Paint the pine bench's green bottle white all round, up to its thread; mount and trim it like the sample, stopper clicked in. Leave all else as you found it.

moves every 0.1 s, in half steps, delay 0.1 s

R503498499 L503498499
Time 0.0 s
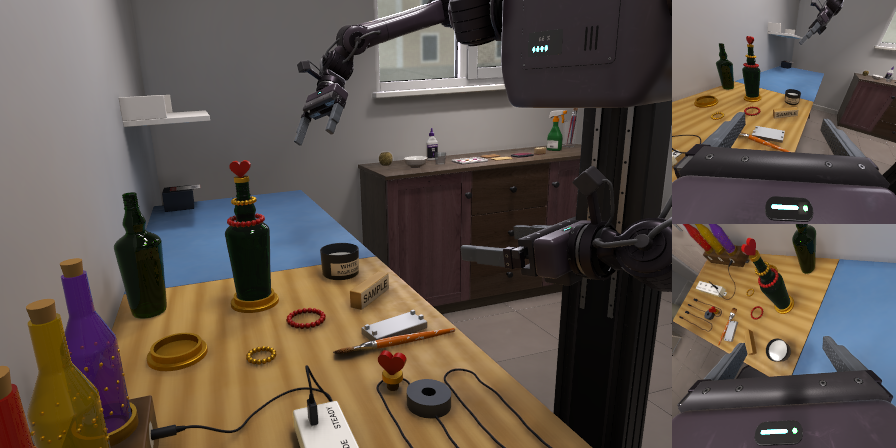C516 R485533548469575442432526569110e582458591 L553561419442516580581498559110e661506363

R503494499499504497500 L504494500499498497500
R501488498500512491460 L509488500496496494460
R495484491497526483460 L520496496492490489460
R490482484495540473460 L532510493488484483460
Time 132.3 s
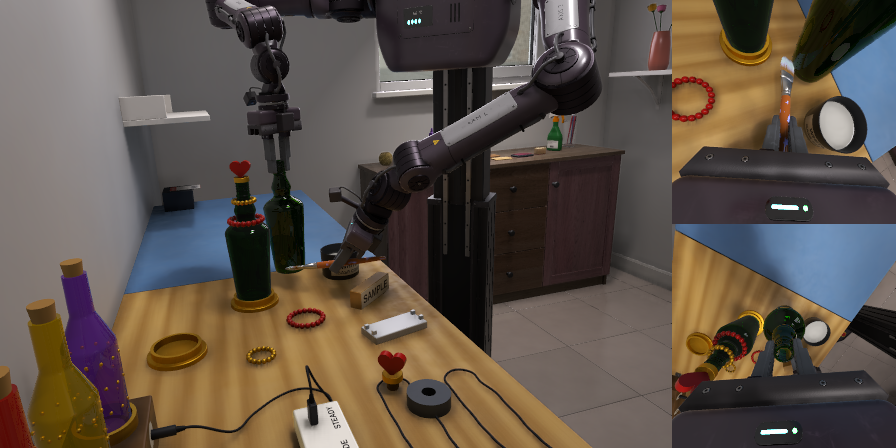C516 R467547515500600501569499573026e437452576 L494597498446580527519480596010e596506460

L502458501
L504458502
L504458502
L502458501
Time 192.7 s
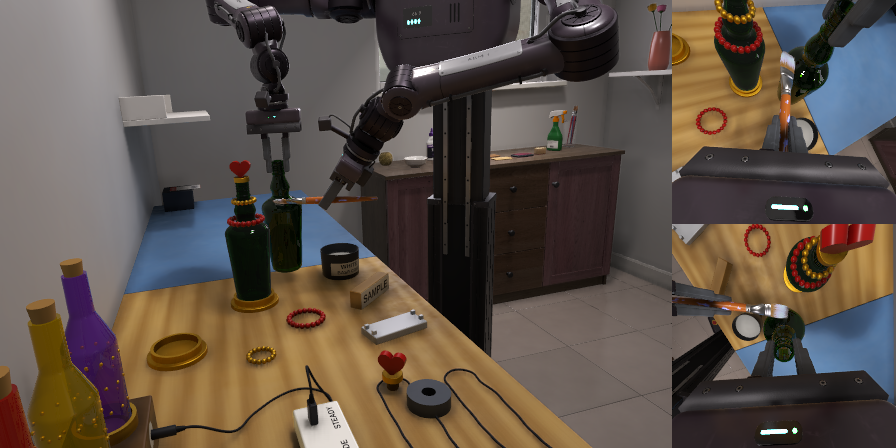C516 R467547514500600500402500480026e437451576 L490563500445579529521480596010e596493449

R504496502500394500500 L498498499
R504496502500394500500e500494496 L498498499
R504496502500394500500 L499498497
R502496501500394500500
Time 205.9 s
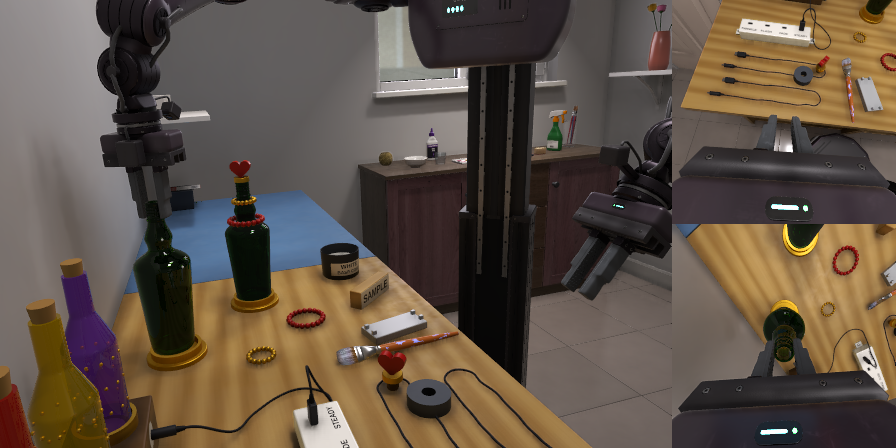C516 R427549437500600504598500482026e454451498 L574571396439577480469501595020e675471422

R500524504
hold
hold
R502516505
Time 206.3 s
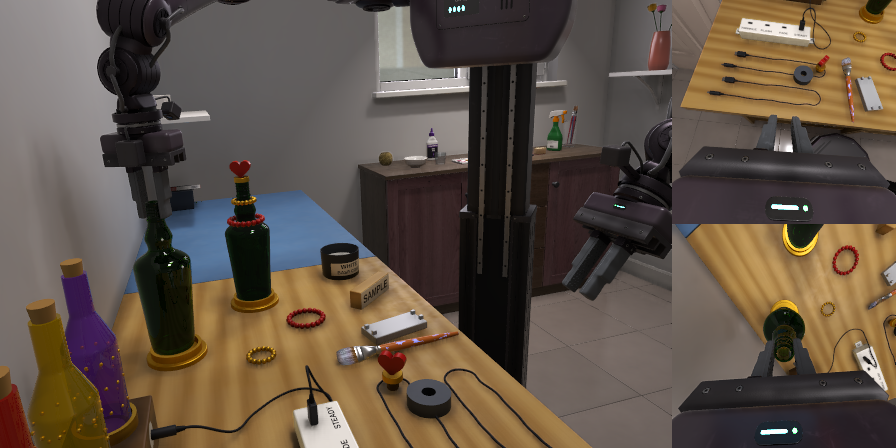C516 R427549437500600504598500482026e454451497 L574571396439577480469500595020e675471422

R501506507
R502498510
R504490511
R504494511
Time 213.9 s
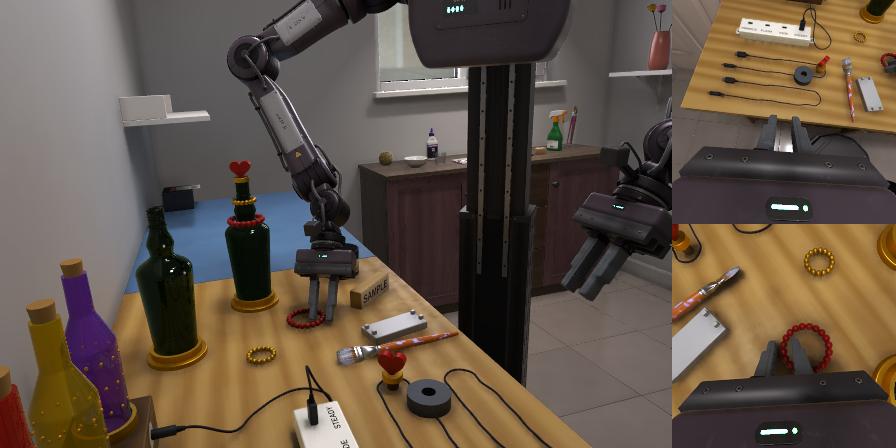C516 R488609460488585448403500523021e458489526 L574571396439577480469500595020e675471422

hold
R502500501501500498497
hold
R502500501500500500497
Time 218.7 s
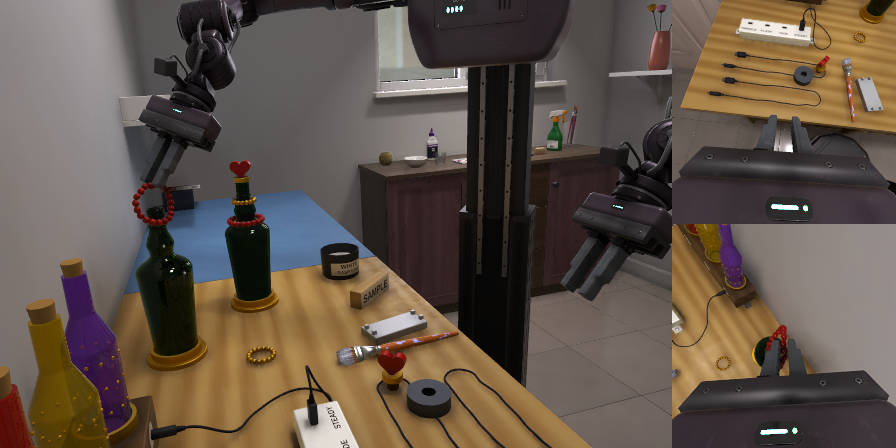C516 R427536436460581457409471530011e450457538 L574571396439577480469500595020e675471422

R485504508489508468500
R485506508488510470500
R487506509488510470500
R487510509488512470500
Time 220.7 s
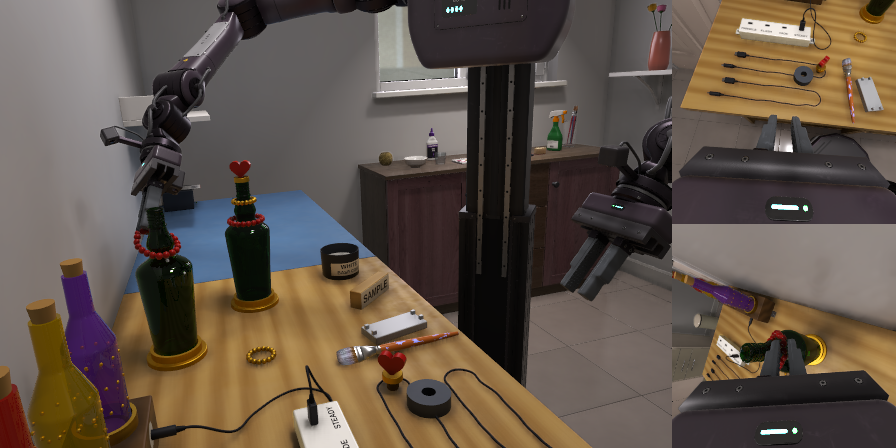C516 R419556443495574433437550560011e452462546 L574571396439577480469500595020e675471422

hold
R504498502
hold
hold
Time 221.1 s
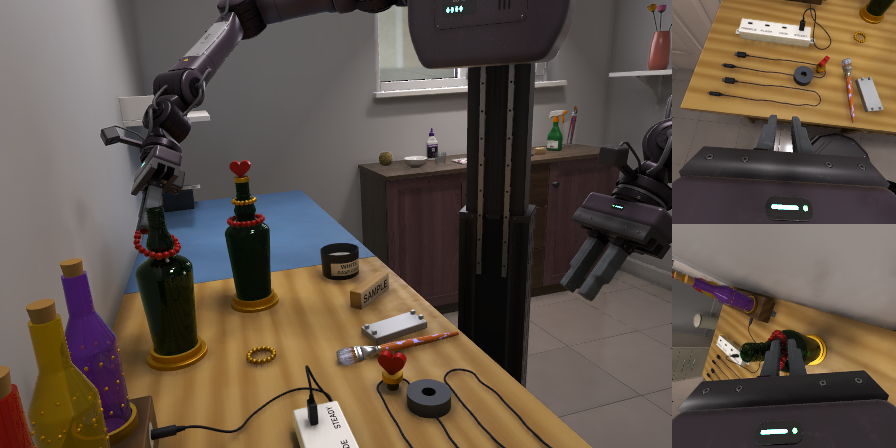C516 R419556443494574433437550560011e452462546 L574571396439577480469500595020e675471422

hold
R501496503500502500510
hold
hold
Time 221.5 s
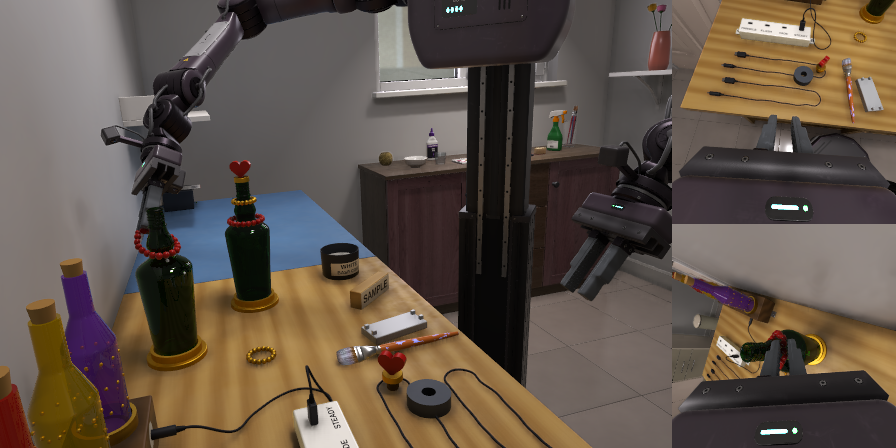C516 R419556443494574433438550560011e452461546 L574571396439577480469500595020e675471422

hold
hold
hold
R504494506
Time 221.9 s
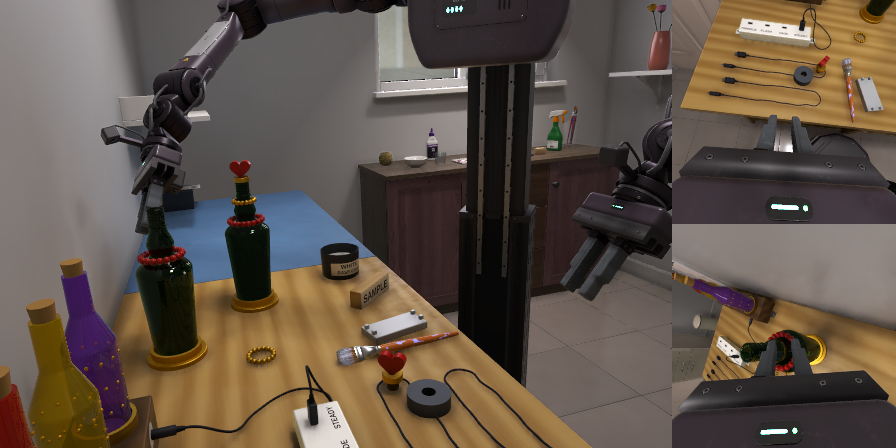C516 R419556443494574433438550560021e452461547 L574571396439577480469500595020e675471422

R506482516
R506468529
R506454543503498504500
R520458541510496507500
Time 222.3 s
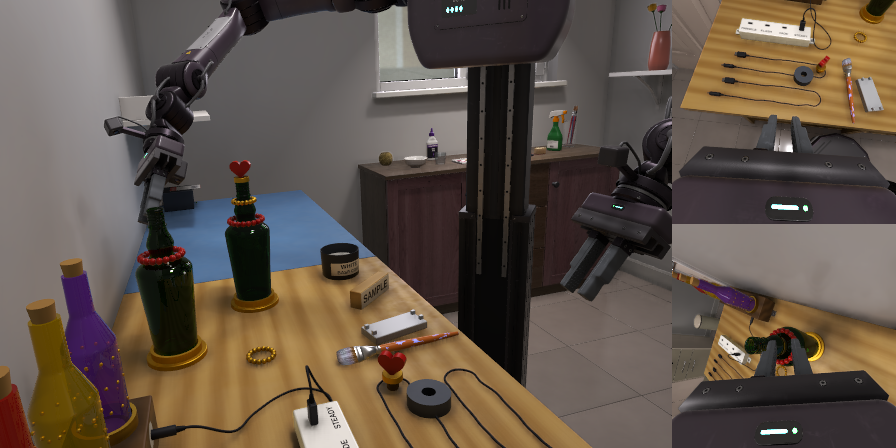C516 R420551447494574433438550560021e453459551 L574571396439577480469500595020e675471422

R546474524520496514500
R566504500528494520500
R574534480534492523500
R573554468534490523500
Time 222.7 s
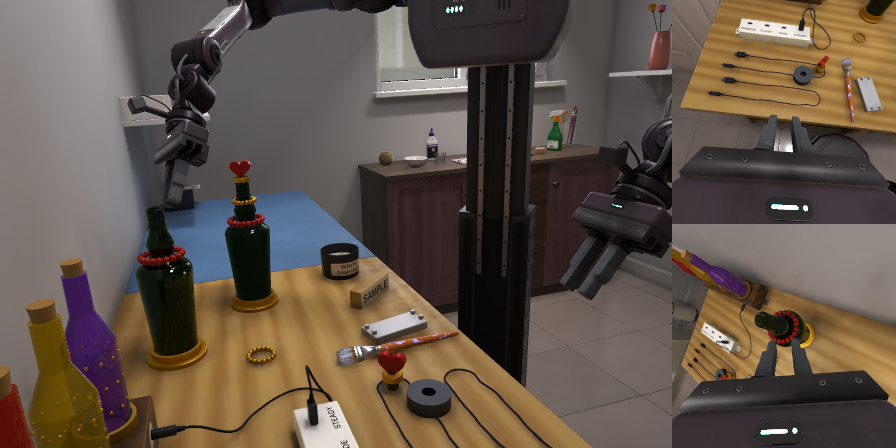C516 R430549451487583446430531565021e455456555 L574571396439577480469501595020e675471422

R571562467529490523500e477530414
R573564473524490520500
R569560475520492518500
R572564479515492514500
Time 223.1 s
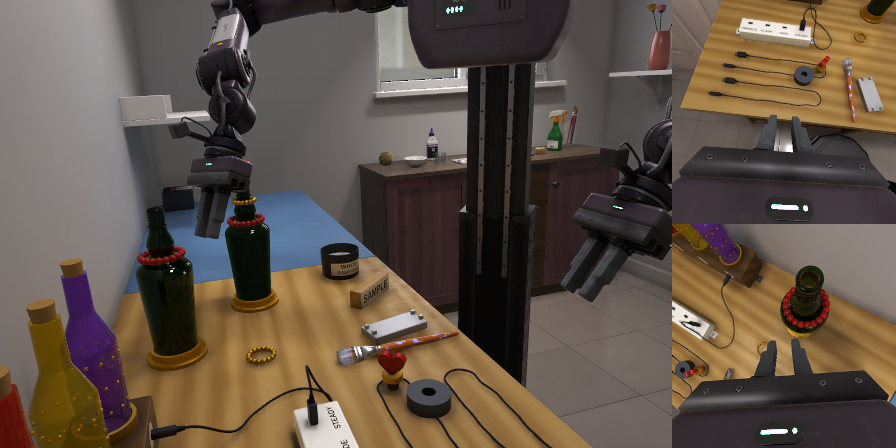C516 R447564443475590464422504562021e450465534 L574571396439577480469500595020e675471422

R573568477508492511500
R568570477503492508500
R568570479497492505500
R560574480492494503500
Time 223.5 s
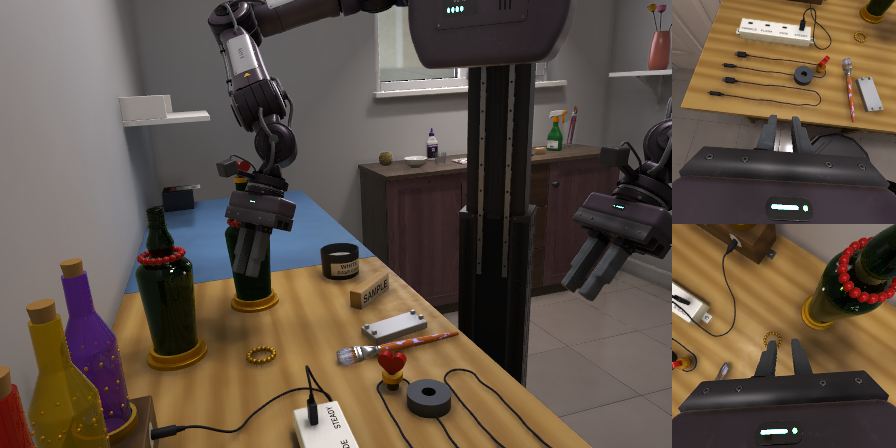C516 R461578438472590466419496558021e451472522 L574571396439577480469500595020e675471422

R550576479490496502500
R535566483491496500500e521536461
R517546488492498498500
R503524493
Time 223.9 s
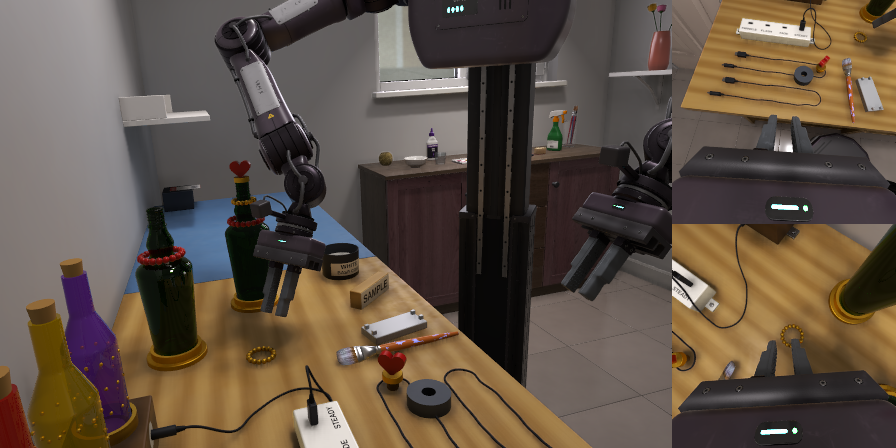C516 R470593433472587460417499556021e455482513 L574571396439577480469500595020e675471422

R500510500
hold
hold
hold
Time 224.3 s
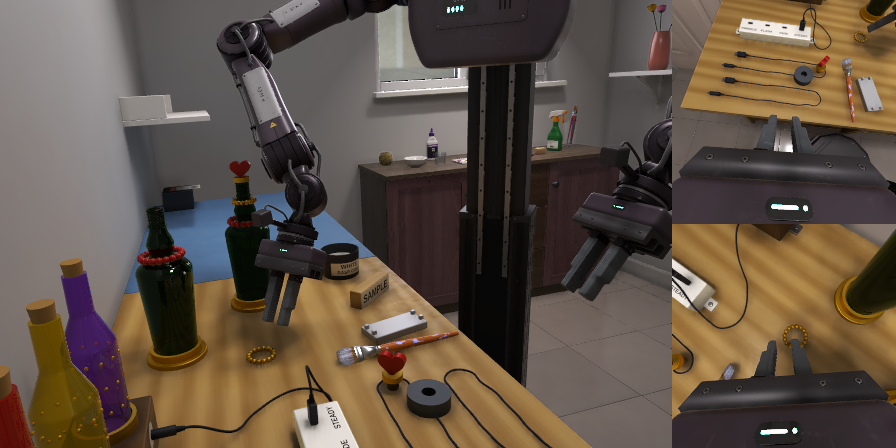C516 R470596433472587459417500556021e457484512 L574571396439577480469500595020e675471422

hold
hold
hold
R499500502
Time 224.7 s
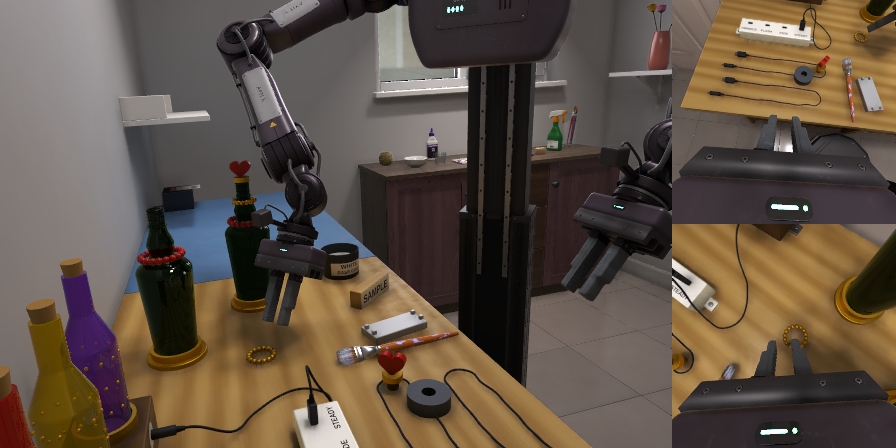C516 R470596433472587459417500556021e456484512 L574571396439577480469500595020e675471422

hold
hold
hold
R497510496499500502500
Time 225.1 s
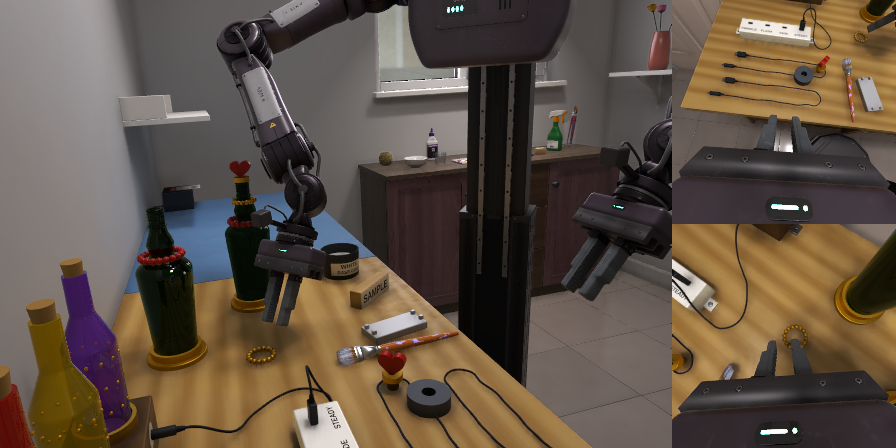C516 R470596433472587459417500556021e457484512 L574571396439577480469500595020e675471422

R493524492
R490536489
R491544487
R493538488
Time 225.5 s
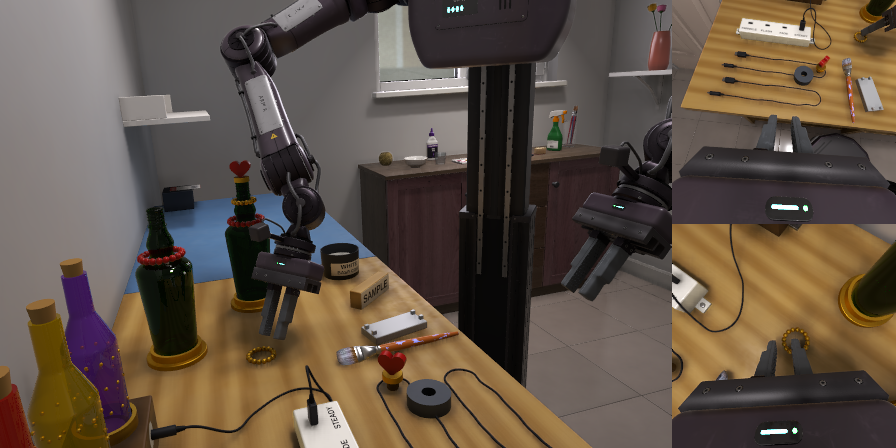C516 R468602430472587459417500556021e459486509 L574571396439577480469500595020e675471422

R493528492
R494522495
R497518496 L501498503
R498510499
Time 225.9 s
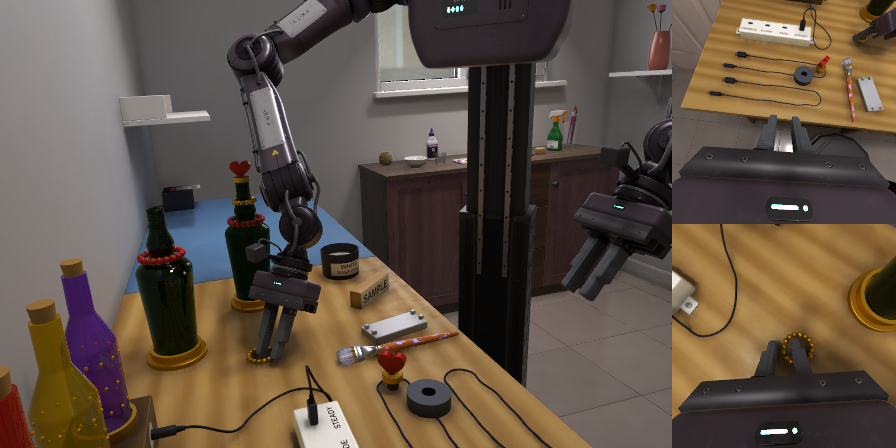C516 R467609428472586458417500556021e462491505 L574571396439577480469500595020e675471422

hold
hold
R499500502500500500497
hold
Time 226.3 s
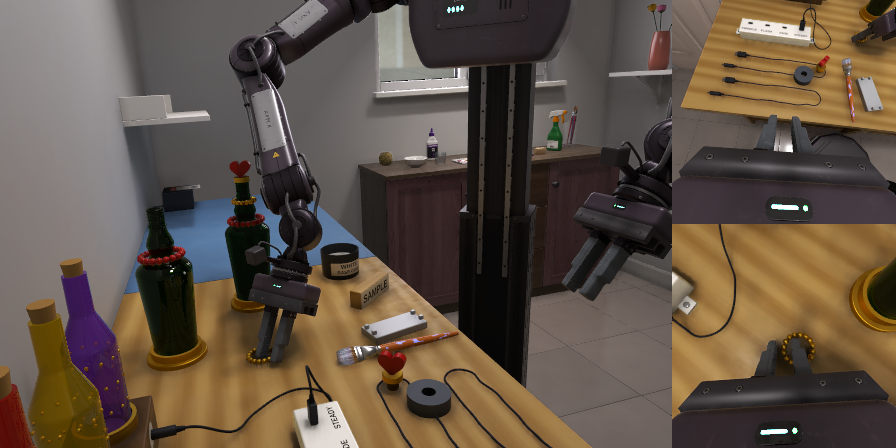C516 R467609428472586458417500556021e463492505 L574571396439577480469500595020e675471422

hold
hold
hold
R499500502500500500497
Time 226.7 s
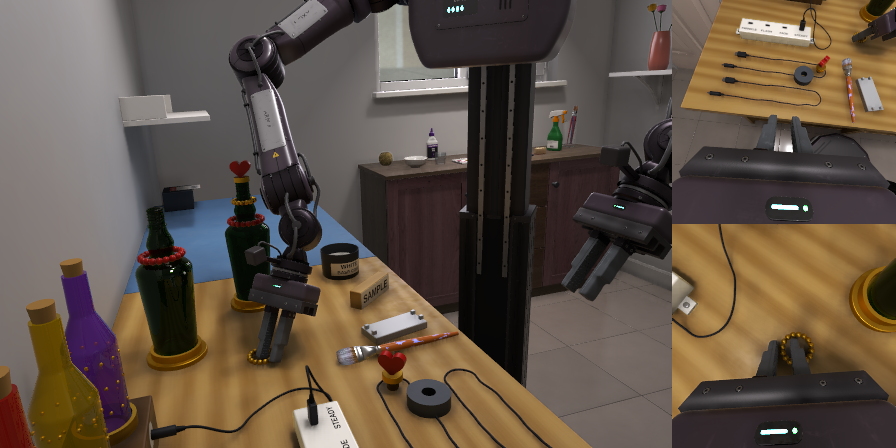C516 R467609428472586458417500556018e463492505 L574571396439577480469500595020e675471422

hold
R499500502500500500497
hold
R501500503500500500497
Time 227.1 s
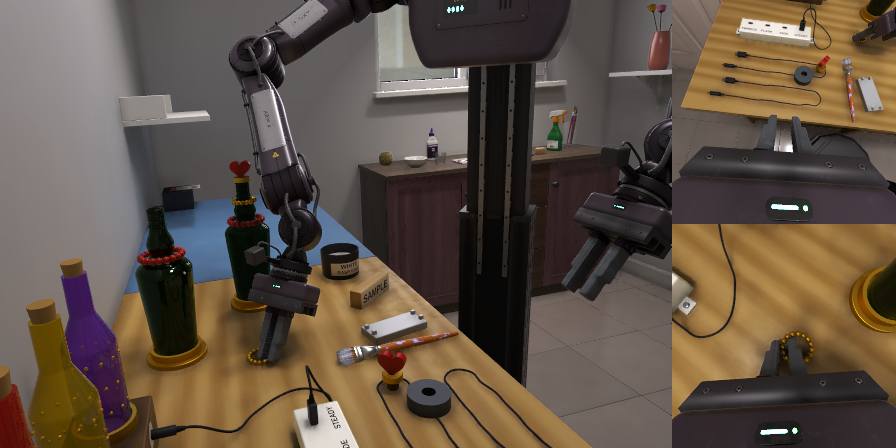C516 R467609428472587458417500556012e463492505 L574571396439577480469500595020e675471422

hold
R501502503
hold
hold
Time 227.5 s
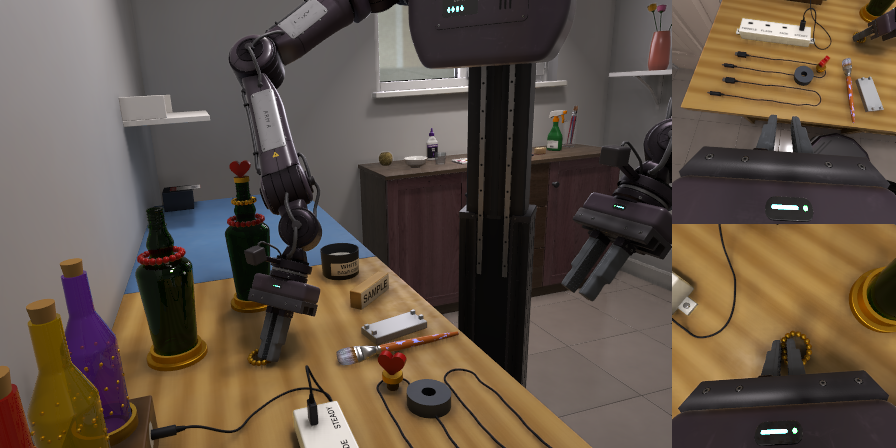C516 R467609428472586458417500556009e463491505 L574571396439577480469500595020e675471422

R501488503
R499472502
R496446500497502501500
R491428505498506499500
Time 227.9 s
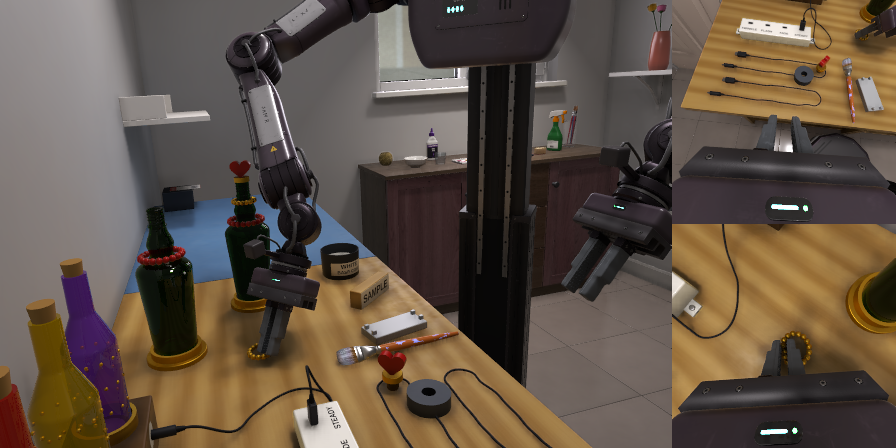C516 R467605428472586458417500556009e461490506 L574572396439577480469500595020e675471422

R478416509498514499500
R464412511500520500500
R457412517500522500500
R456410519498522499500e478458532
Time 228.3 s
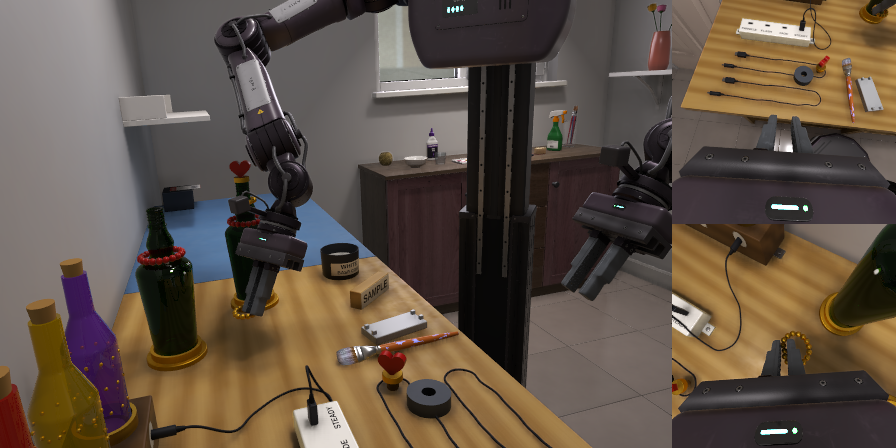C516 R461587430467586461424500565009e455482513 L574571396439577480469500595020e675471422

R458410524498522499500
R461410526500520500500
R465410528500516500500
R467410527500514500500
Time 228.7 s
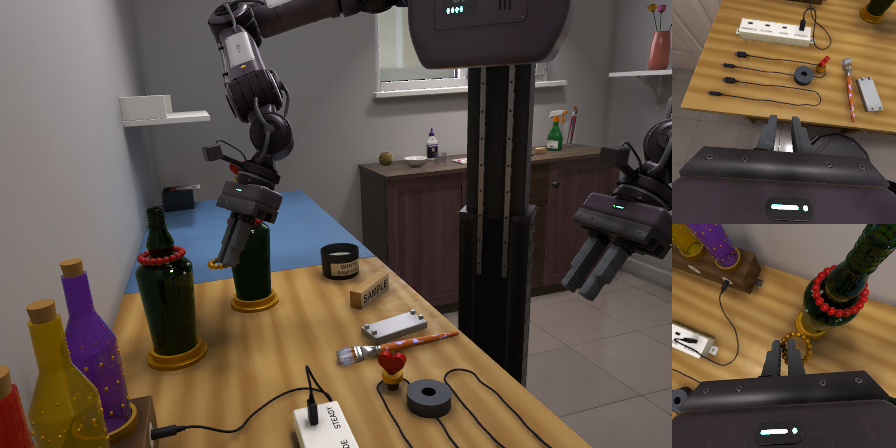C516 R452567435462586466435501576009e451473522 L574571396439577480469500595020e675471422

R469410527502510501500
R471410528502508501500
R471414524502504501500
R469422519502502501500
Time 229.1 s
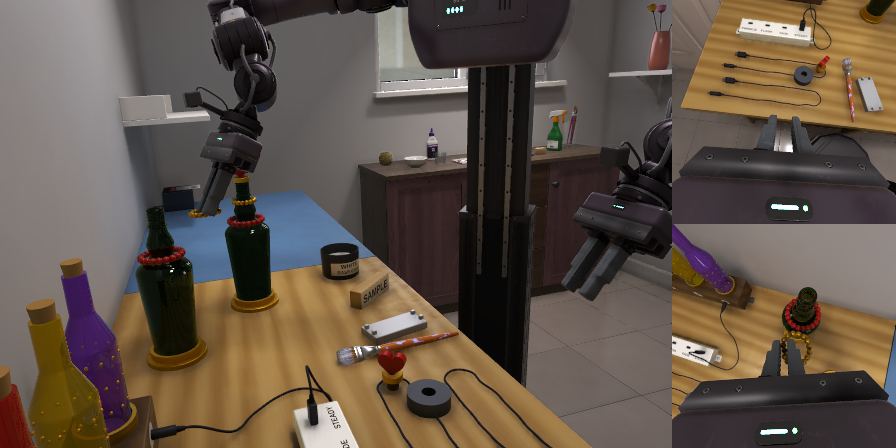C516 R445547440459586469440501580009e450465530 L574571396439577480469500595020e675471422

R472448507
R477476498
R486494496502500501500
hold
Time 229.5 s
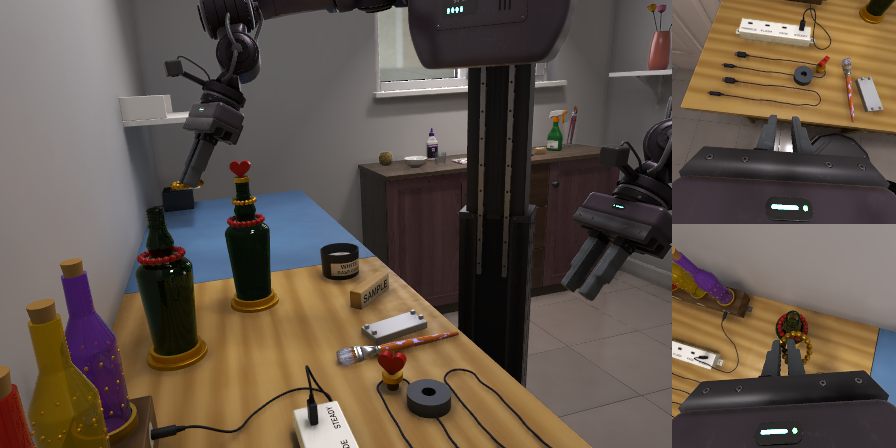C516 R439538442459586470441500581009e449461534 L574571396439577480469500595020e675471422

hold
R501498503
hold
hold
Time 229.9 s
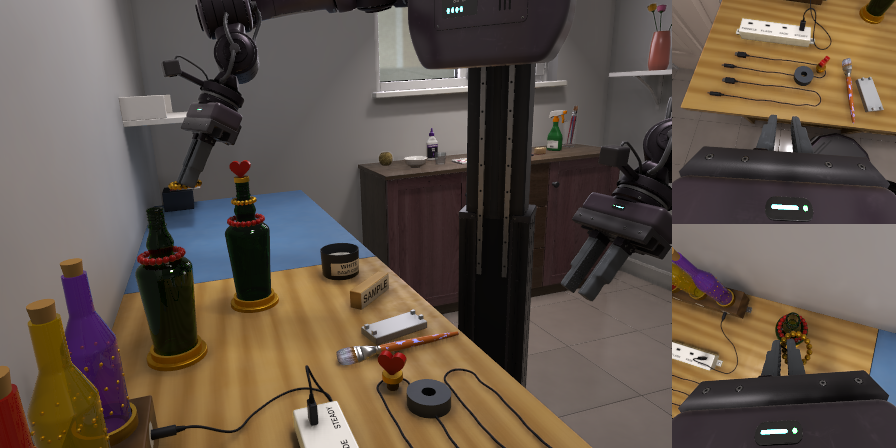C516 R439538441459586470441500580009e449461533 L574571396439577480469500595020e675471422

R492500494
R480502486
R466504477
R460506472e500500471
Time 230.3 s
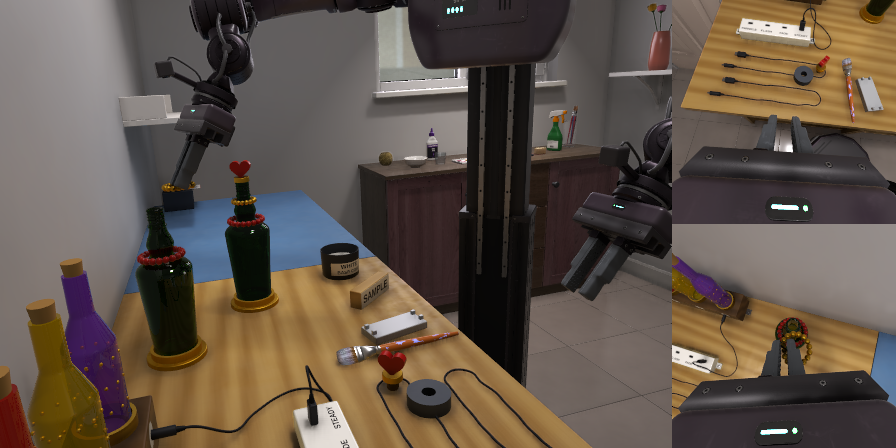C516 R436539439459586470441500580009e449462532 L574571396439577480469500595020e675471422

R463510476499500497500
R474514481
R486518493
R496516500499500502512
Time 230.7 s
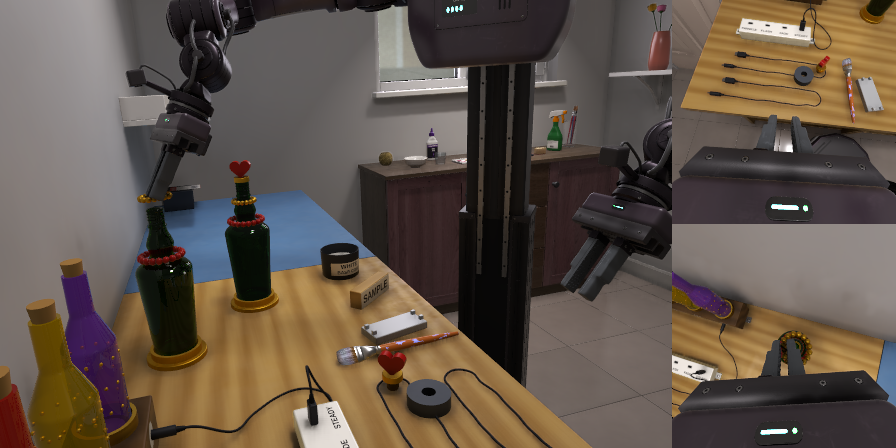C516 R428542434460587470441501581009e449462528 L574571396439577480469500595020e675471422

R501508503
hold
R502500501
hold
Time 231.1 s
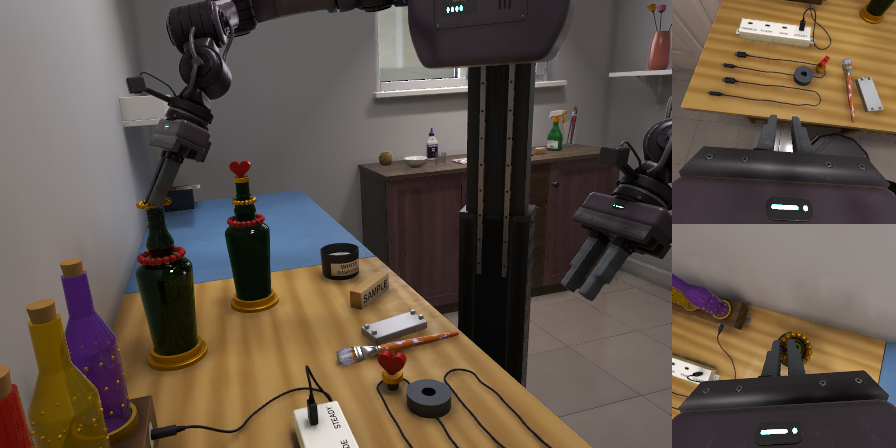C516 R428543434459586470441500581011e449463528 L574571396439577480469500595020e675471422

hold
hold
hold
hold
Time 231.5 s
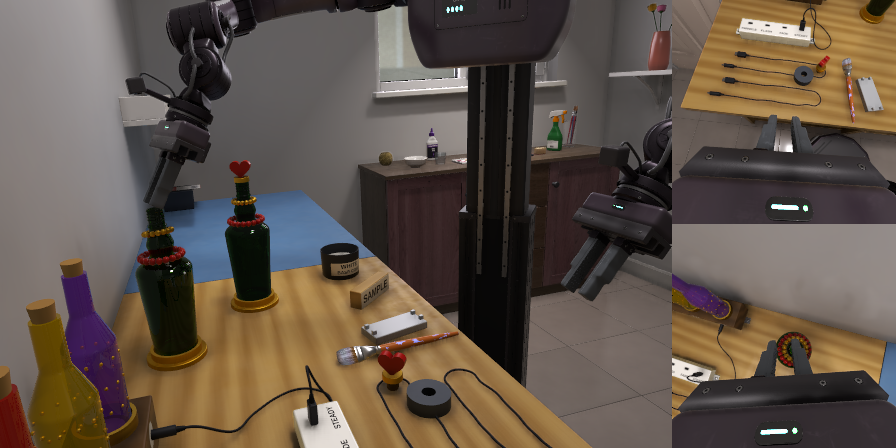C516 R428544434459586470441500581021e449463527 L574571396439577480469500595020e675471422

R505482504
R506466505
R513448506501498498500
R525444503504492497515
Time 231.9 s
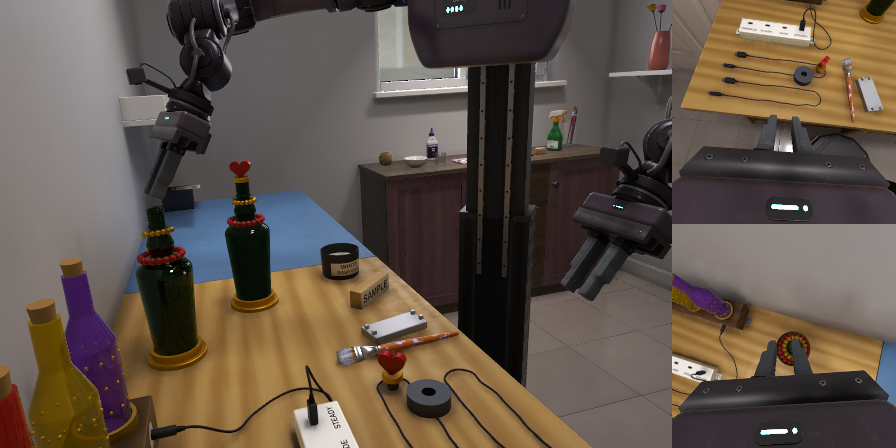C516 R429539434460586470441500580021e449462528 L574571396439577480469500595020e675471422

R553480492506478496500
R578524475510462494500
R587554471511450490500
R586562468510442489500
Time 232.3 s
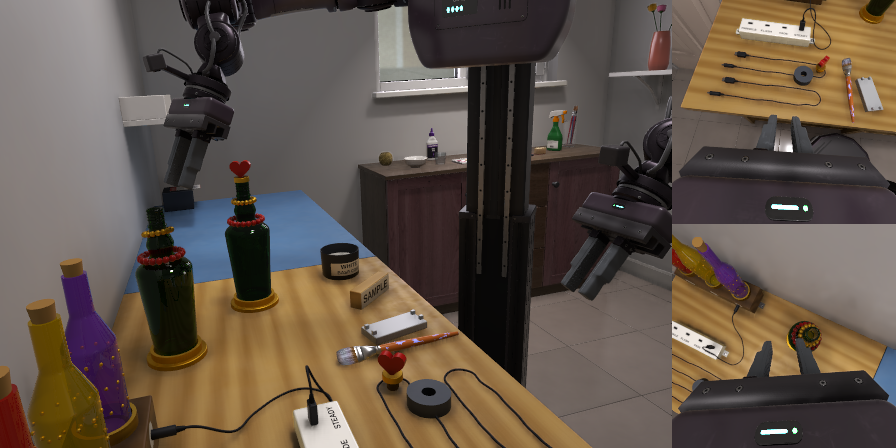C516 R442538431470590467425499566036e449461527 L574571396439577480469500595020e675471422

R582562472509438491500e502516472
R578558475506436492500e504514469
R574552475502436492500e506518469
R572552479501436494500e507520466
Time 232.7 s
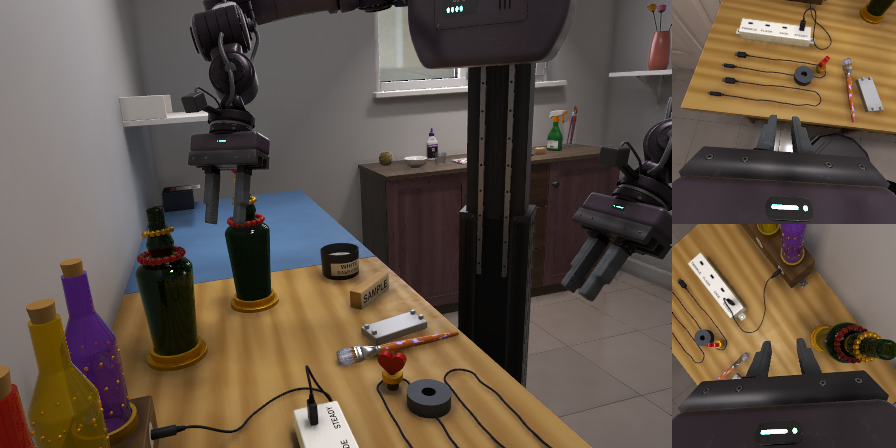C516 R459552424493593464403502524036e450465520 L574571396439577480469500595020e675471422

R572552479498436495500e509520462
R572548479496436494500
R571548481494436495500
R571546481490436493500
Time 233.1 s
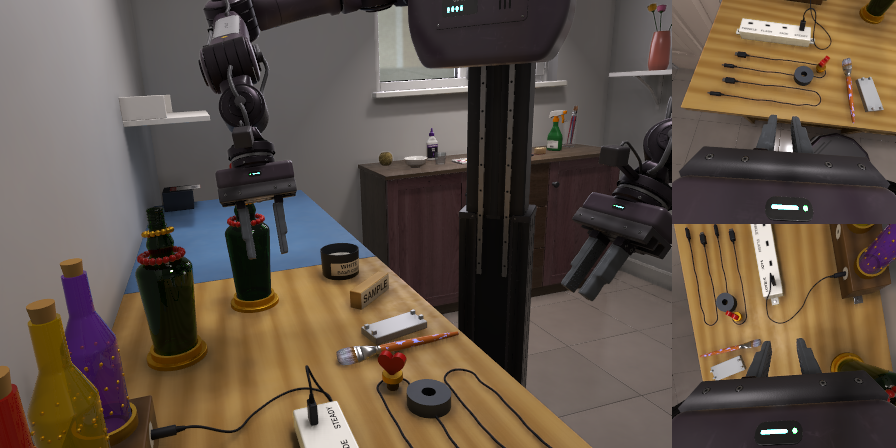C516 R477565418518592465405507470036e452471510 L574571396439577480469500595020e675471422

R576546481489436495500
R578546480487436494500
R583550480486438493500
R585552479484440492500
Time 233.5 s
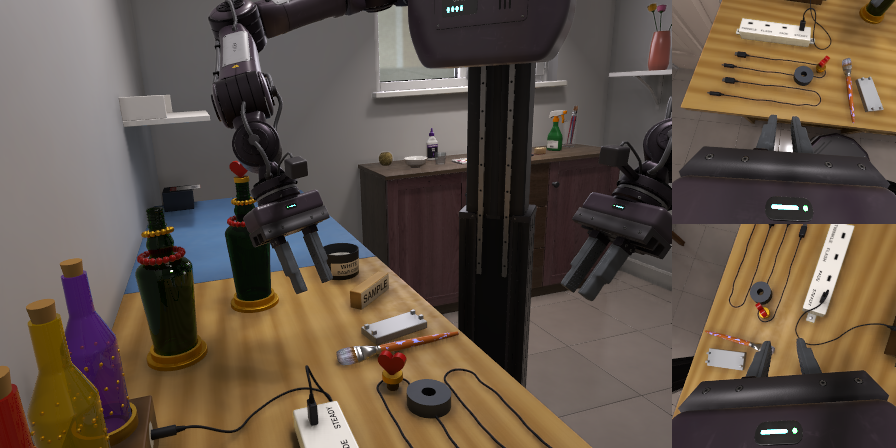C516 R491574414536588470426507433036e456475502 L574571396439577480469500595020e675471422

R583552480486446493500
R575550482486456493500
R554540488489470495500
R530526497495484497500
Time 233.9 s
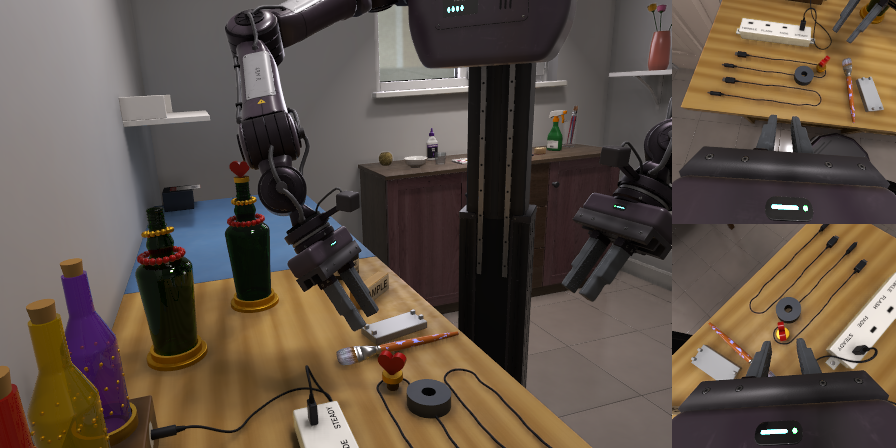C516 R509586409551583477457502410036e466482488 L574572396439577480469500595020e675471422

R511512501
R501502503498498499500
hold
R499498502
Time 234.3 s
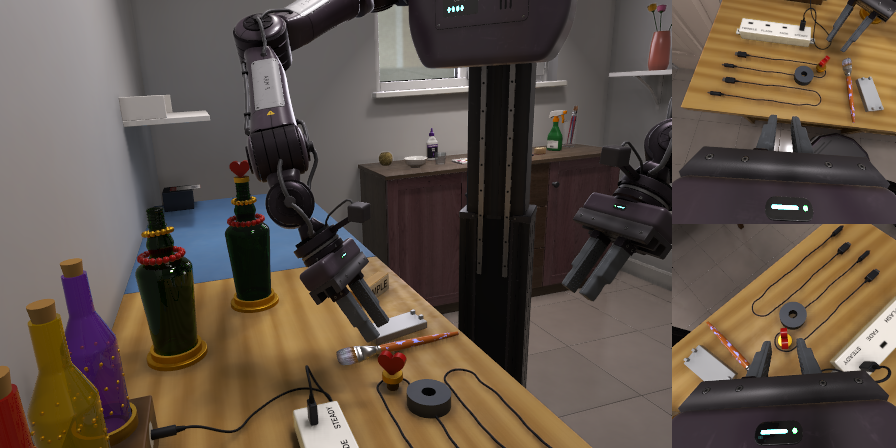C516 R511588408553582478462500408036e469484484 L574571396439577480469500595020e675471422

hold
hold
R505510503
R511524501
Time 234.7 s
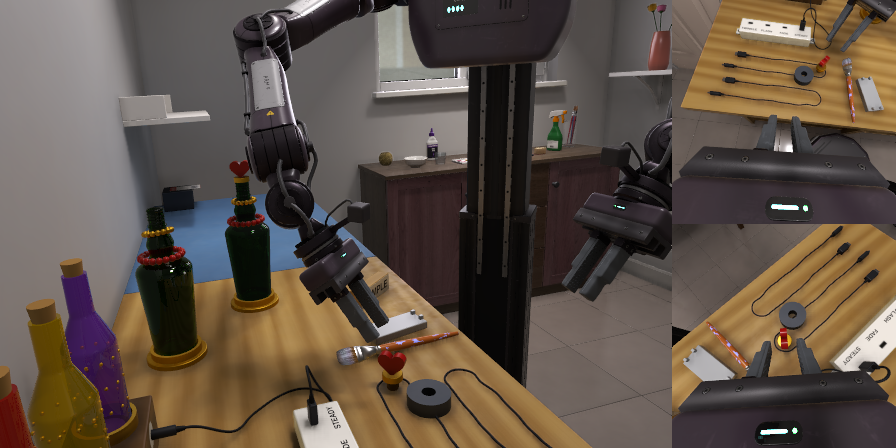C516 R511589408553582478461500408036e469484484 L574571396439577480469500595020e675471422

R517536497499502502500
R518542495
R517538497
R512528497
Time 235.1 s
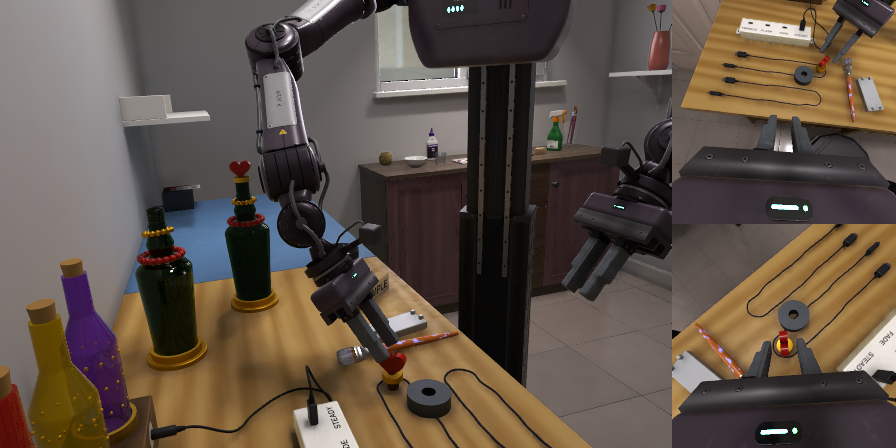C516 R515597407552582478461500408036e475489482 L574571396439577480469500595020e675471422

R510520498
R506518501
R504510502
hold
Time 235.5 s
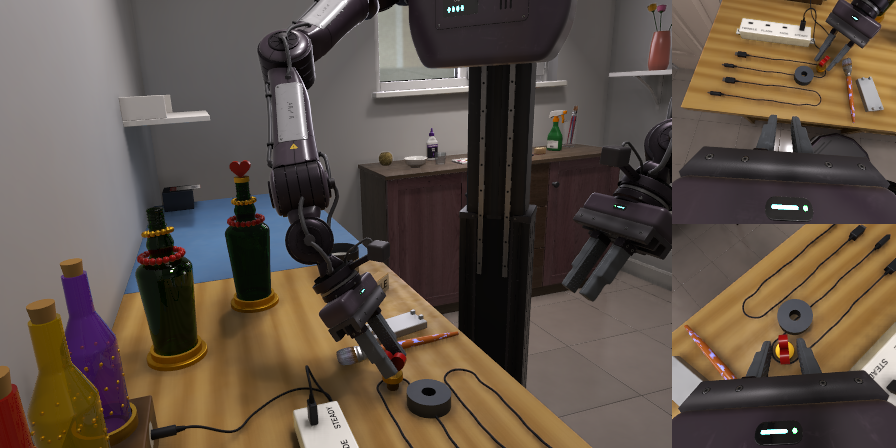C516 R517602406552582478461500408036e480492479 L574571396439577480469500595020e675471422

hold
R501498503500500500464
hold
hold
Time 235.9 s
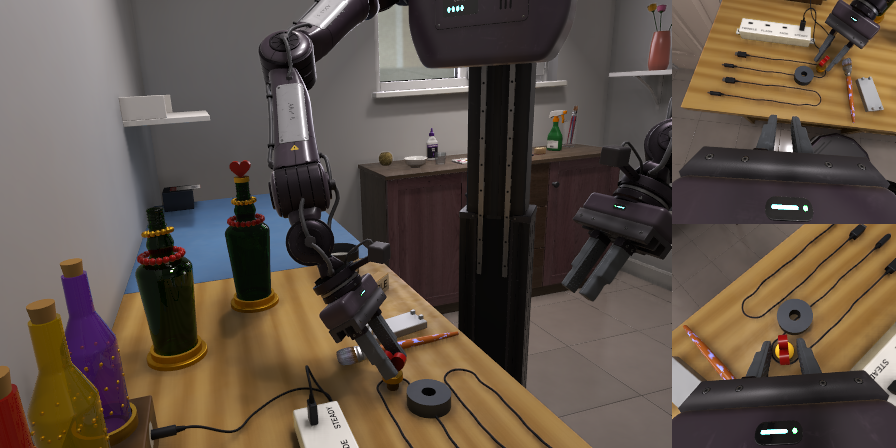C516 R517602406552582478461500408036e480493479 L574571396439577480469500595020e675471422

hold
hold
hold
hold
